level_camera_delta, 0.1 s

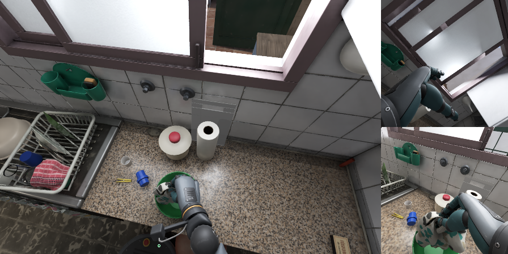R -74 596 129, -44 87 23, 3 -24 97, 0, tips 17 36 125, 22 51 126, 6 49 126, -13 47 122, -28 49 109. L -374 214 70, 97 -13 19, 20 8 -98, 96, tips 15 12 123, 21 -106 124, 4 -106 125, -13 -107 122, -28 -104 102. Camera 841, -2 85 52, 100 2 0

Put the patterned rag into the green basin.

R500500500t503541479i497478489m500486493r500501500l500500500 L500500500500500500500
